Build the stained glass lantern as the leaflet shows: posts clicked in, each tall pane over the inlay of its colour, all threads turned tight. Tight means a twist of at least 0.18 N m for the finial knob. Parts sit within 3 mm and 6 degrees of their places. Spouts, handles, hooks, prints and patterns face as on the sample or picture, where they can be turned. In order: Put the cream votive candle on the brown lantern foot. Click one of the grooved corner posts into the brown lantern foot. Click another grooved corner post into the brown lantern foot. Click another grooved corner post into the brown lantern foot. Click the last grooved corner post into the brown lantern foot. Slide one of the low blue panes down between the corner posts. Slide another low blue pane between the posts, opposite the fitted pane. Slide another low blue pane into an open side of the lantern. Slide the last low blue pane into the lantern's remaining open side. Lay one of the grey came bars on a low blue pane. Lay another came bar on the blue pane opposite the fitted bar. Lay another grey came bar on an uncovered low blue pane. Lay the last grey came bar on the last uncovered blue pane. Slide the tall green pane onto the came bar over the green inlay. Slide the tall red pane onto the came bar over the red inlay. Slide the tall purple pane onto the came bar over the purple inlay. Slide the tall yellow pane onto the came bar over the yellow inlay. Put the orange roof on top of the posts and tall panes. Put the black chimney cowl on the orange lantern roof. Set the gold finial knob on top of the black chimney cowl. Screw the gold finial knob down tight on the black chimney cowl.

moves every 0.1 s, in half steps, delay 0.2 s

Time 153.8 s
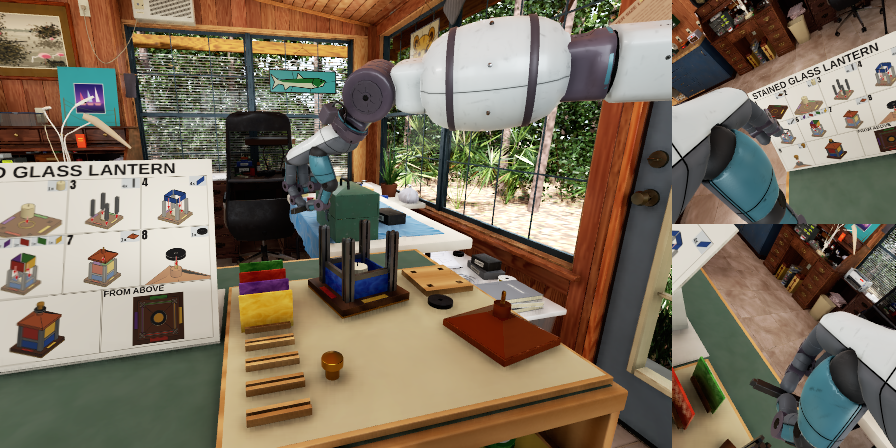C515 R487536415492599507425489565000t524545633i527568635m509556578e613481345 L409491314500600499557499418119t522514652i530370654m506370654e378491202

R537498494499464498500
R537502494499464498500
R537502492498464501500
R537506494498464501500
R537506494497464499500
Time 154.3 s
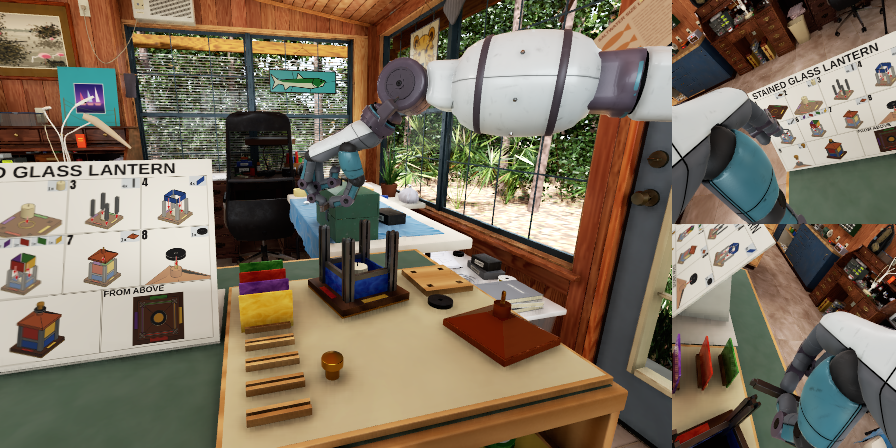C515 R497535413490599504407489536000t524545633i527568635m509556578e622489345 L409491314500600499557499418119t522514652i530370654m506370654e378491202

R537506494497464499500
R537506494497464499500
R537506492497464499500
R537506492499464498500
R537506494499464498500
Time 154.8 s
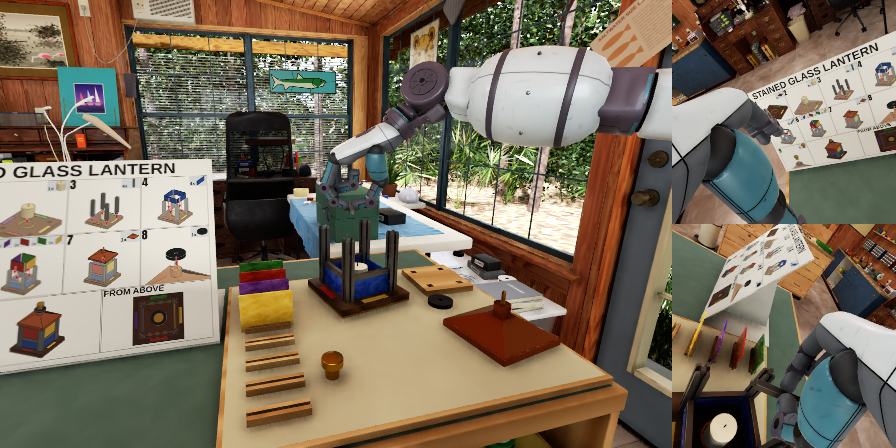C515 R506535411489599501401489507000t524545633i527568635m509556578e626496345 L409491314500600499557499418119t522514652i530370654m506370654e378491202

R537510494496464497500
R533512494496466497500e487520509
R525518496499474498500e492518506
R519522497499480498500
R510514497
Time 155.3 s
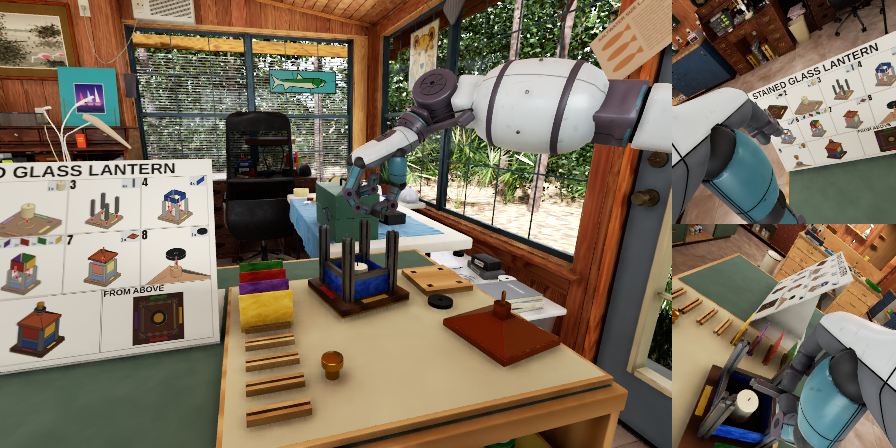C515 R516537409489599497405488472000t524545633i527568635m509556578e625500346 L409491314500600499557499418119t522514652i530370654m506370654e378491202

hold
R500500500499500498500
hold
hold
R500504500503500496500
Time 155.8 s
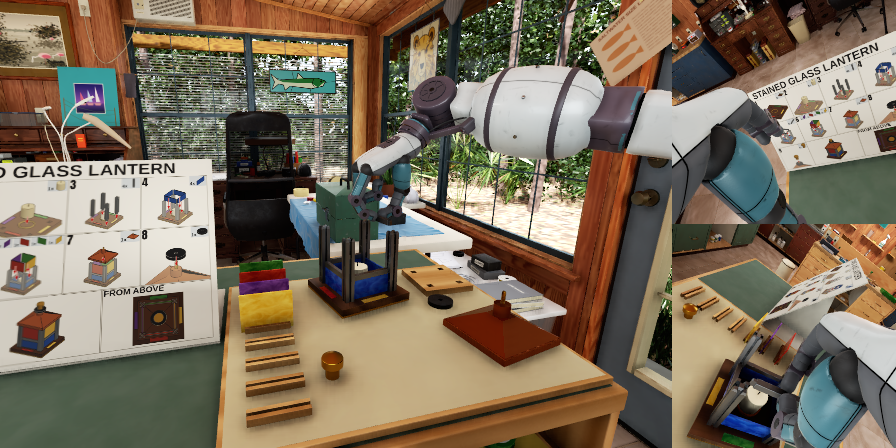C515 R518540409490599496407489465000t524545633i527568635m509556578e625501347 L409491314500600499557499418119t522514652i530370654m506370654e378491202

R499506498503498494500
R499506498503498494500
R499506498
R500508500
R500512500
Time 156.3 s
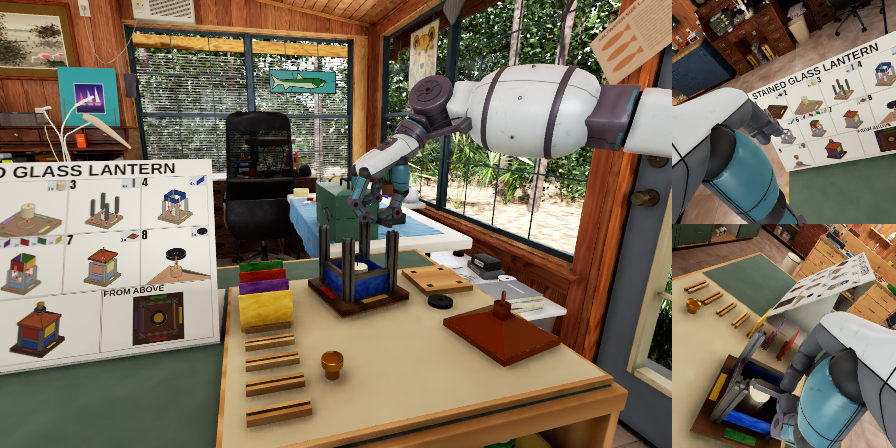C515 R518541409494600498407493464000t524545633i527568635m509556578e624501347 L409491314500600499557499418119t522514652i530370654m506370654e378491202

R500514500
R500512500
hold
R500502500
hold
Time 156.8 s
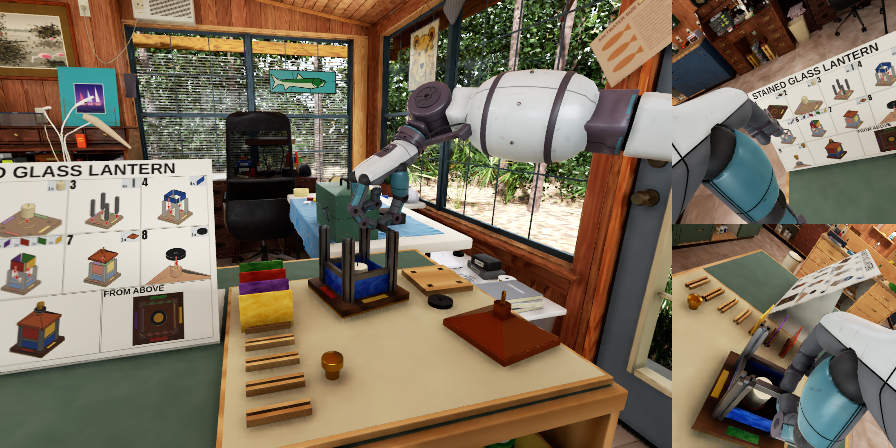C515 R518544408494600498407493464000t524545633i527568635m509556578e624502347 L409491314500600499557499418119t522514652i530370654m506370654e378491202

hold
R500518500
R500536500
R500548500
R500550500
R500548500
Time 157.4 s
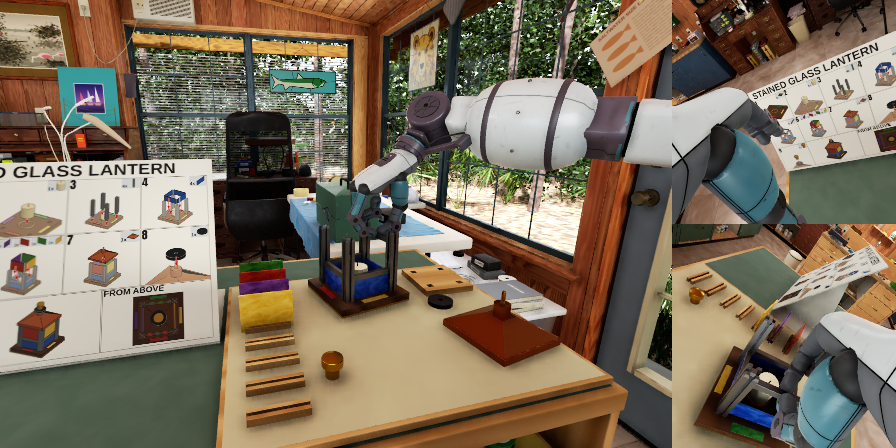C515 R518548408494600498407493464000t524545633i527568635m509556578e624503347 L409491314500600499557499418119t522514652i530370654m506370654e378491202

R502542499
R500530500
R500522500t501509496i502491495
R500512500t500503499i500497499
Rt500499500i500501500
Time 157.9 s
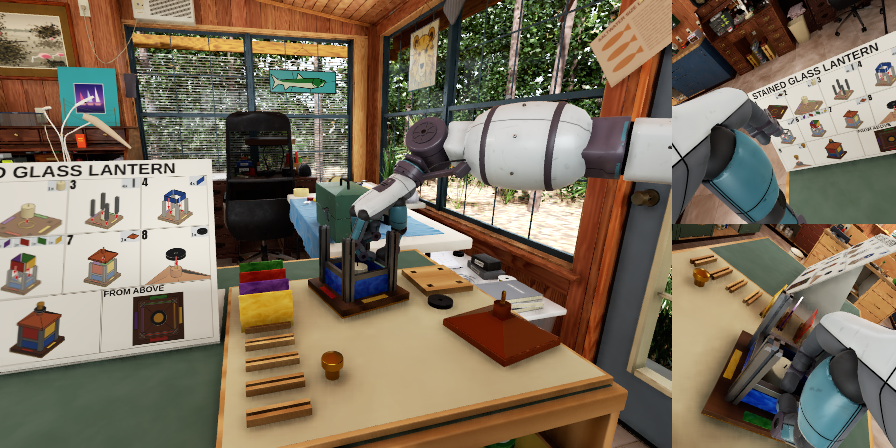C515 R518560408494600498407493464000t524545633i527568635m509556578e625507347 L409491314500600499557499418119t522514652i530370654m506370654e378491202

hold
Rt500499500i500501500
Rt500499500i500501500
Rt500497500i499503500
Rt500495499i499504499
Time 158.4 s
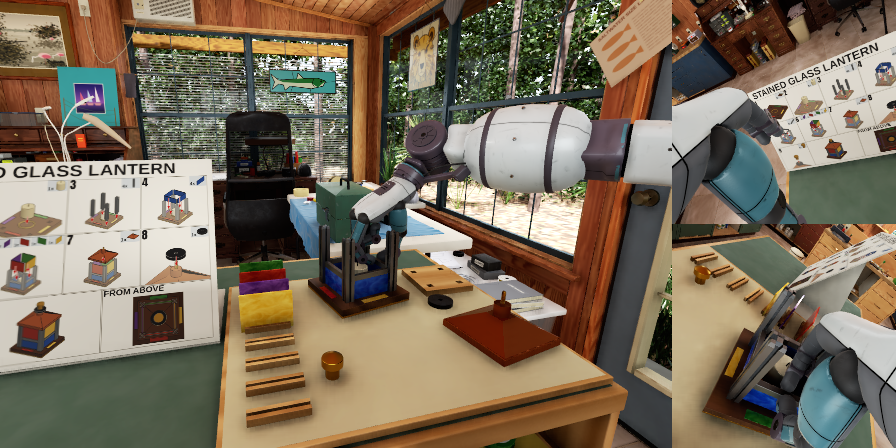C515 R518561408494600498407493464000t524543633i527569636m509556578e625507348 L409491314500600499557499418119t522514652i530370654m506370654e378491202

Rt500496500m500500501
Rt500499500i499503500m500499506
Rt500502500i500502500m500500507
Rt500503500m500500507
Rm500500507
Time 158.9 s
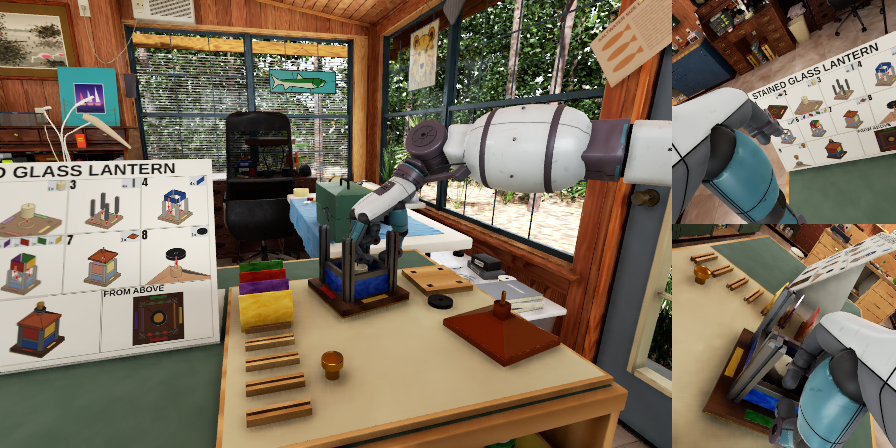C515 R518561408494600498407493464005t524539633i527574635m509556580e625507348 L409491314500600499557499418119t522514652i530370654m506370654e378491202

Rm500499506
Rm500499506
R500498500
R500484500
R500464500
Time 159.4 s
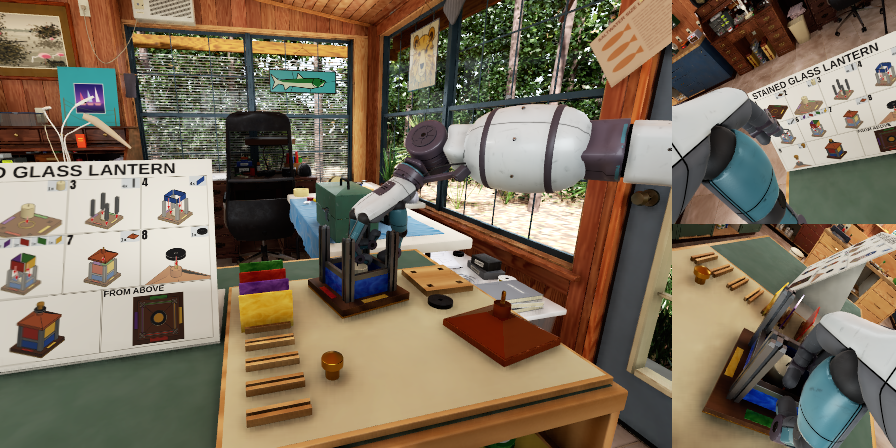C515 R518561408494600498407493464002t524542633i527575635m509554592e625507348 L409491314500600499557499418119t522514652i530370654m506370654e378491202

R500444500
R500430500
R500426500
R500432500e495484498
R500448500
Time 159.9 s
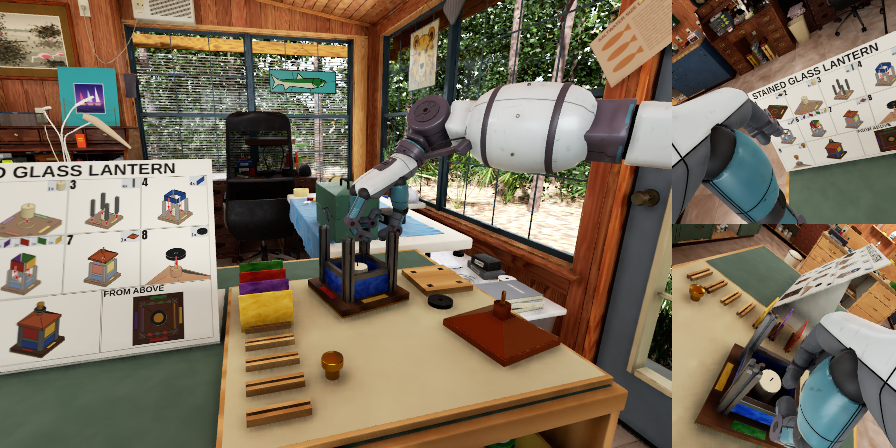C515 R518548409494600498407493464002t524542633i527575635m509554593e625503347 L409491314500600499557499418119t522514652i530370654m506370654e378491202

R498462501
R498478501
R500494500
hold
hold
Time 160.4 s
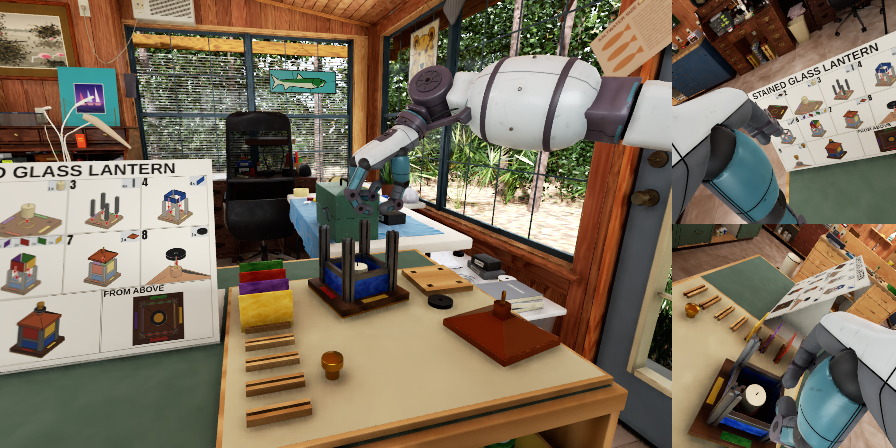C515 R518537409494600498407493464002t524542633i527575635m509554593e623499347 L409491314500600499557499418119t522514652i530370654m506370654e378491202

hold
Rt500496505i499506507m499500505
Rt500481516i499522518m498506527
Rt500462521i500542519m498535553
Rt501453514i505545510m501565554
Rt499463504i506531501m502562534
Rt497480498i507512499m501545509
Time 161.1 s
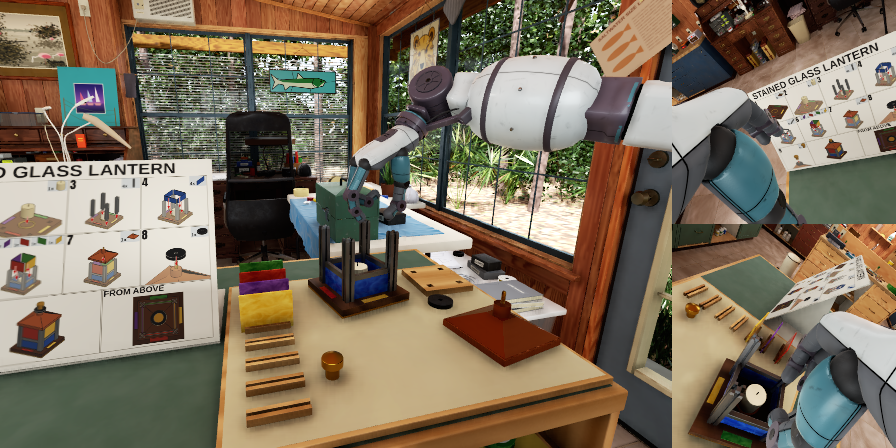C515 R518537409494600498407493464035t524524649i526598653m507560621e623499347 L409491314500600499557499418119t522514652i530370654m506370654e378491202

Rt497492498i504504499m501521500
hold
hold
R497490499500506500500t500501501i500497501m500498500e503486496 Le499492498
R493480499500510500500t500505502i500493501m500494500
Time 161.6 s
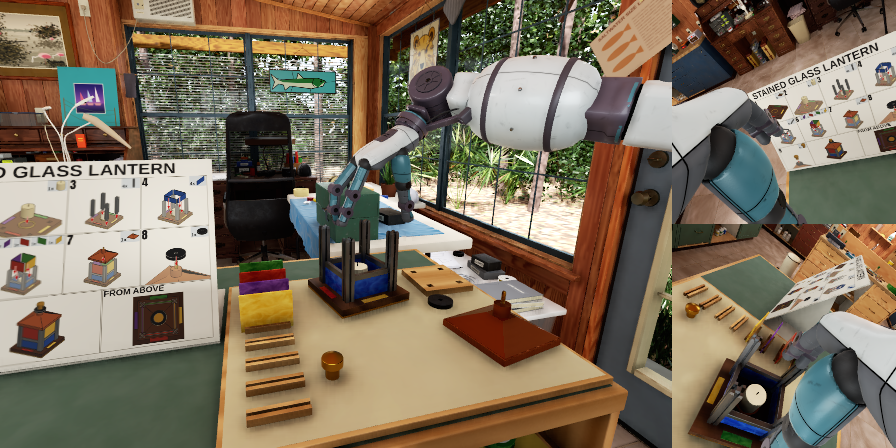C515 R518537409494600498407493464119t522487652i533629654m509630655e623499347 L409491314500600499557499418119t522514652i530370654m506370654e378491202

R487476498501514502500t500508502i500490501m500491500
R482484496500520500500t500511501i500489500m500489500
R474484498500524500500t500511500i500490499m500489500
R470488500500524500500t500510500i500490500m500489500
R470492498501524502500t500509500i500490500m500489500
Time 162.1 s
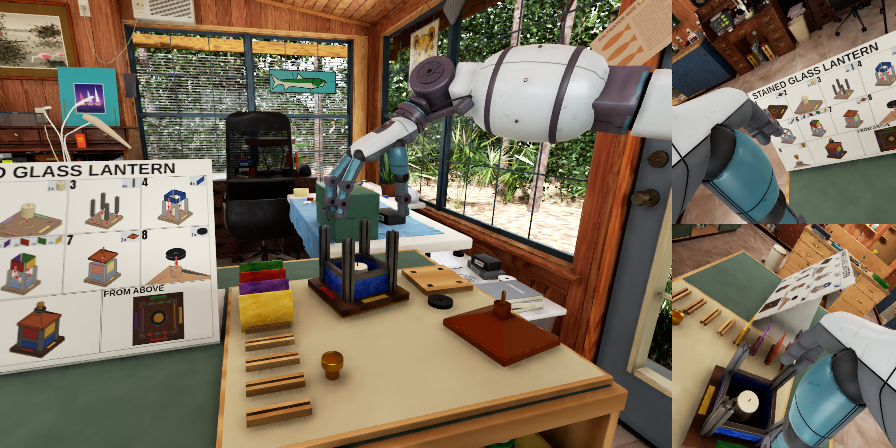C515 R516533408493600498403493475105t522494654i533618655m509621655e624496346 L409491314500600499557499418119t522514652i530370654m506370654e378490201

R469496496501524502500t500510500i500489500m500489500
R470498495501524502500t500510500i500489500m500489500
R470498498500524500500t500510500i500489500m500489500
R470500498500524500500t500509500i500489500m500489500
R469502496501524502500t500509500i500489500m500488500
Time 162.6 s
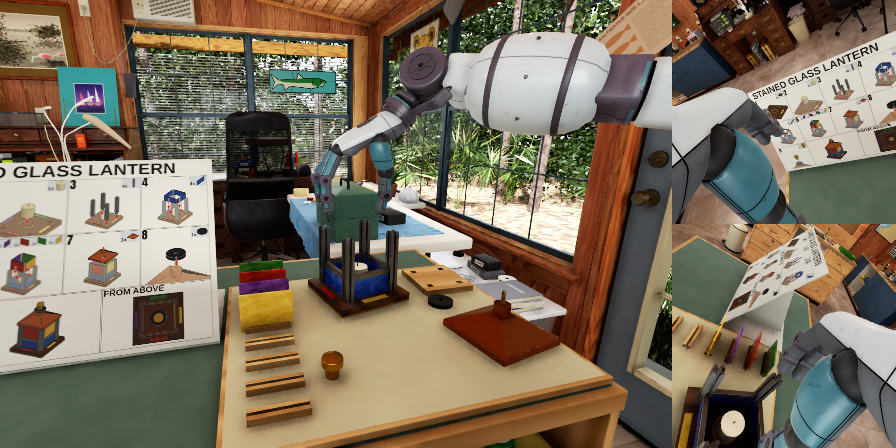C515 R507531408493600500400493498073t522510654i533602655m509604655e625493345 L409491314500600499557499418119t522514652i530370654m506370654e378490201

R470502495501524502500t500509500i500489500m500488500
R471502497501524502500t500509500i500489500m500489500
R470502498500524500500t500510500i500489500m500489500
R467502497500524500500t500511500i500494500m500489500
R467504497502524499500t500511500i500494500m500494500
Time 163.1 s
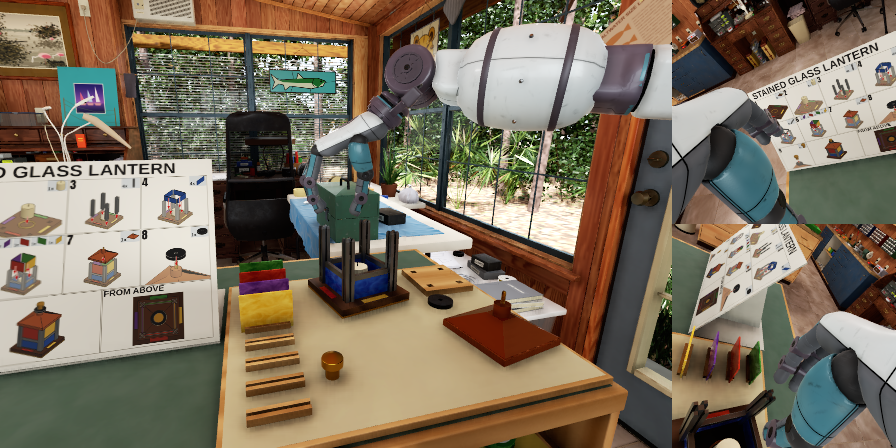C515 R499532407493600501402493521042t522523654i533585655m509586655e623489345 L409491314500600499557499418119t522514652i530370654m506370654e378490201

R470502498503524501500i500499500m500499500
R469502496501524502500t500504499i500495499m500497499
R471504497500524500500i500498500m500498500e480482501
R471504497500524500500t500504500i500499500m500498500e479484502
R470506498502524499500t500505499i500499499m500499499
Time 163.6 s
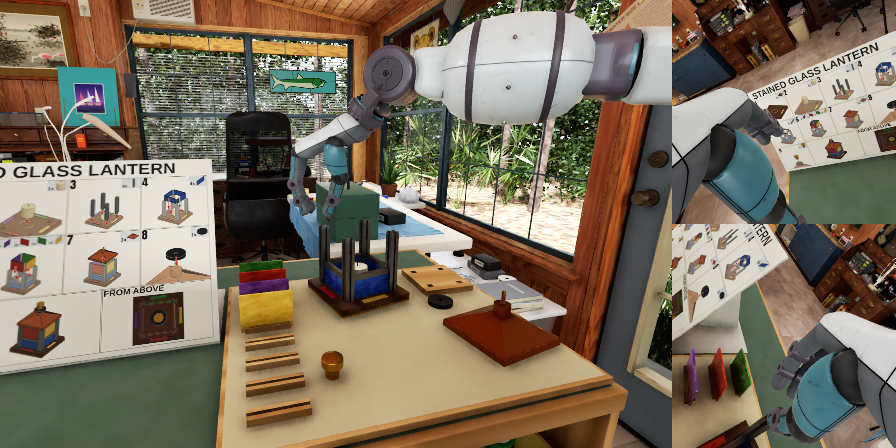C515 R490532407493600502410493543020t522536654i533577655m509577655e619483345 L409491314500600499557499418119t522514652i530370654m506370654e378490201

R469506496503524501500t500512497i499495498m500496498
R469504496501524502500t499501500i500501500m500501500
R470506498500524500500t500502500i500500501m500499500
R470508498502524499500t501505499i500498500m500497499
R470510498502524499500t500497501i500501501m500501501
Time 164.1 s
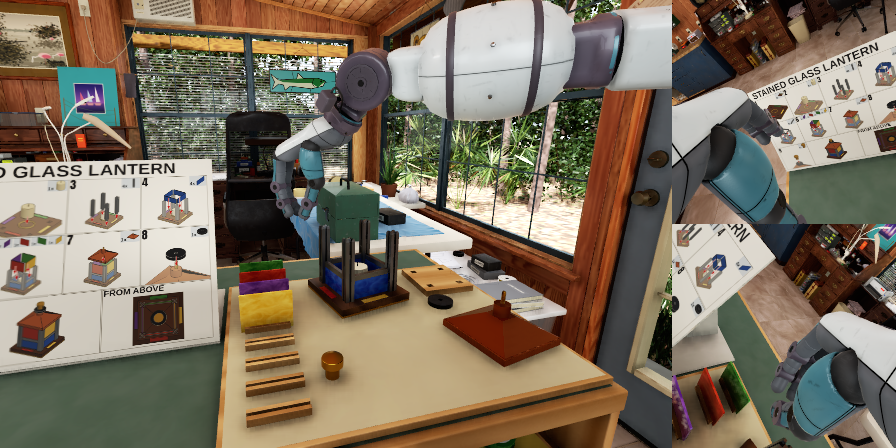C515 R482534406494600504422493562007t522545651i533572653m509573653e612477345 L409491314500600499557499418119t522514652i530370654m506370654e378490201

R471510497500524500500
R471512497500524500500
R471514497502524499500
R473516496502524499500
R474518498500524500500
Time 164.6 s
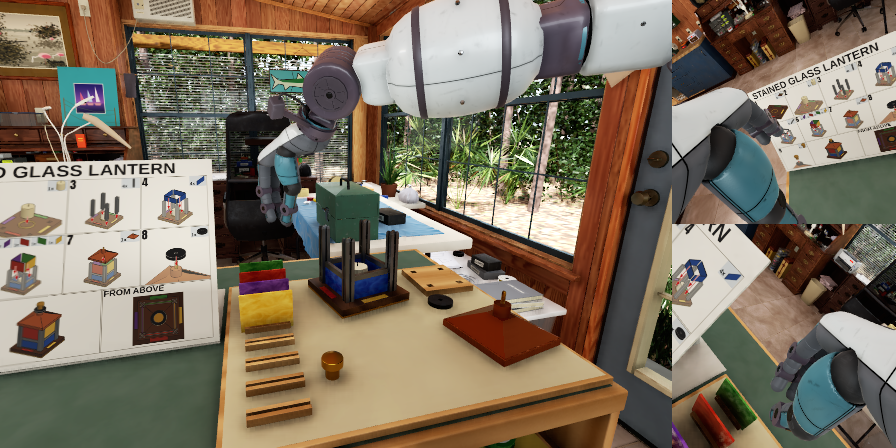C515 R474536405495600504438494578013t521541653i533575655m509575655e601470345 L409491314500600499557499418119t522514652i530370654m506370654e378490201

R477522499500524500500e459496503
R478524498502524499500e462510509
R481524499502524499500e466522513
R484526499500524500500e473532517
R488526499500522500500e479534516
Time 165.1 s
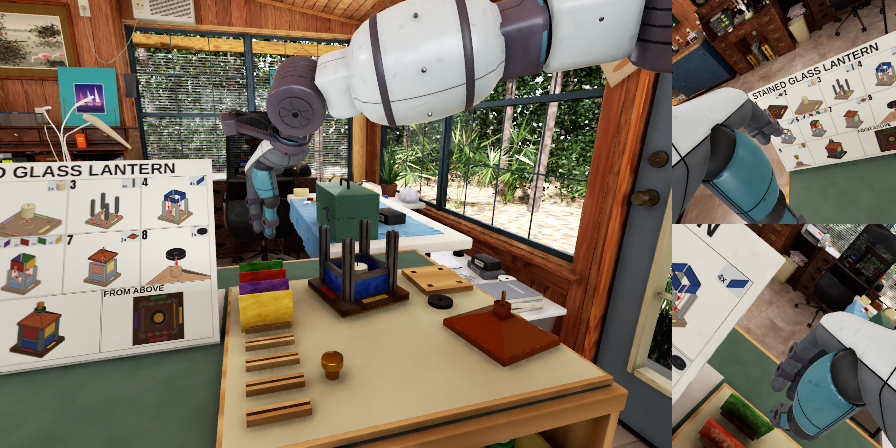C515 R468541405497600505456494589014t521540653i533575655m509575655e590469346 L409491314500600499557499418119t522514652i530370654m506370654e378490201

R493526499502520499500e476522510
R496524500502514499500
R497520499500510500500
R500514500
hold
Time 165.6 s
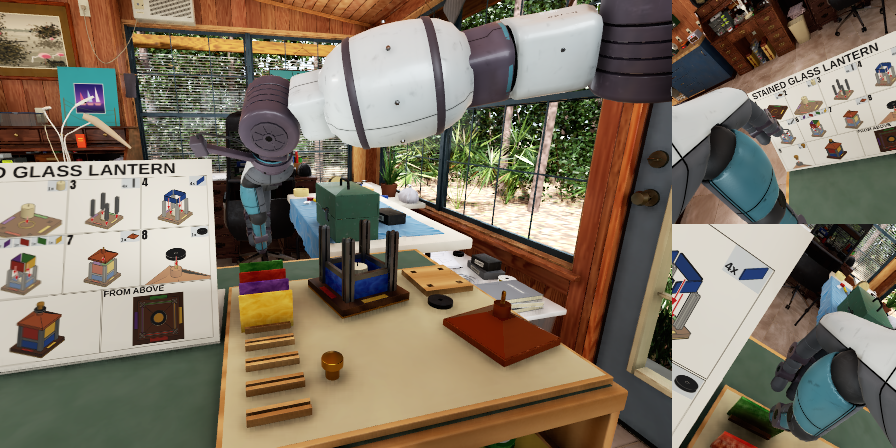C515 R465548405498600506476493597014t521540653i533575655m509575655e583475349 L409491315500600499557499418119t522514652i530370654m506370654e378490201

R500500500
hold
R499502498
R500512500
R502522499
R502530499
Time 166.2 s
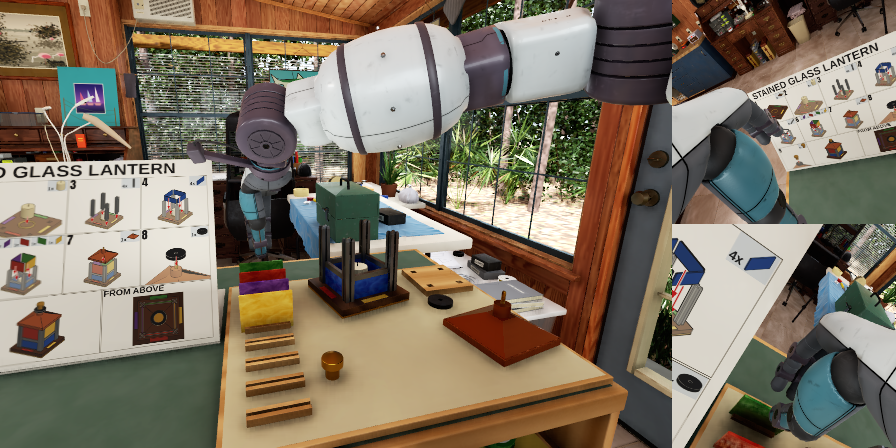C515 R464550405498600506478493597014t521540653i533575655m509575655e582476349 L409491314500600499557499418119t522514652i530370654m506370654e378490201

R500530500t500502500i501497500m500498500
R498526501t500505500i501494500m500495500e499520507
R500520500i500493500m500495500e502522508
R500512500t500505500i500493499m500494500e503516505
R500502500t500505500i500494499m500494500
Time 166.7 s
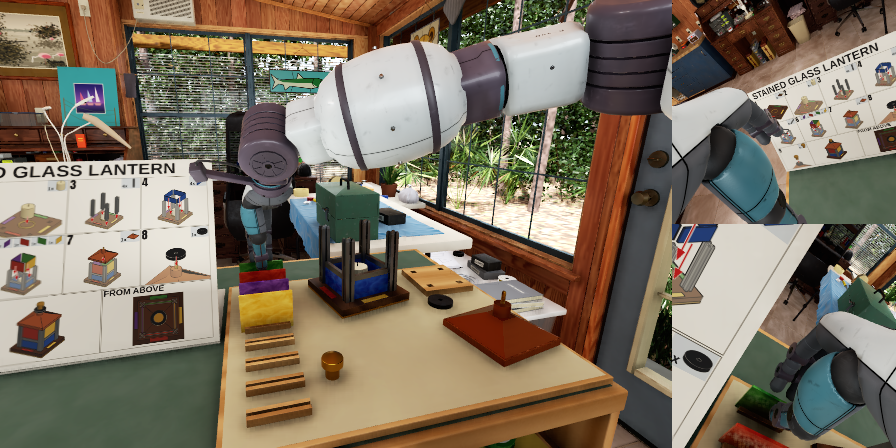C515 R465557405498600506478493597010t521542653i534573655m509573655e582479350 L409491314500600499557499418119t522514652i530370654m506370654e378490201

Rm500494500
Rt500503499i499498499m500499499
Rt501510496i498496498m500497497
Rt502516494i498493497m499494496
R500496500t502517494i498492497m499493496
